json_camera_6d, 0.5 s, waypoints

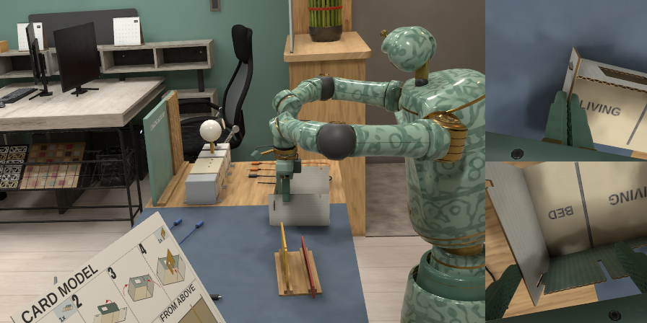R 154 22 1958, 7 96 27, -14 28 -95, 110. L 128 103 1776, 4 95 30, 13 -30 95, 2. Base. Camera 740, -6 -95 -30
{"right": {"position": [0.154, 0.022, 1.958], "rotation": [0.987, -0.030, -0.157, -0.143, 0.280, -0.949], "gripper": 0.110}, "left": {"position": [0.128, 0.103, 1.776], "rotation": [-0.990, 0.003, 0.139, 0.132, -0.299, 0.945], "gripper": 0.002}, "base": [0.000, 0.000, 0.000]}

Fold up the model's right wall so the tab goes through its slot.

{"right": {"position": [0.151, 0.028, 1.942], "rotation": [0.988, -0.033, -0.152, -0.139, 0.255, -0.957], "gripper": 0.110}, "left": {"position": [0.128, 0.105, 1.779], "rotation": [-0.990, 0.004, 0.140, 0.133, -0.300, 0.945], "gripper": 0.000}, "base": [0.000, 0.000, 0.000]}
